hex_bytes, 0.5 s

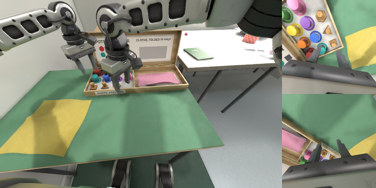R -75 254 290, -4 100 3, -54 0 -84, 51. L -252 256 404, 5 100 -3, -54 0 -84, 51. Base. Head 4 47. Camera 386, 0 73 68, 100 0 0

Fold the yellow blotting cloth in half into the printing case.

7F681180080080080089B7F58107FF800800800894800801B1A800800
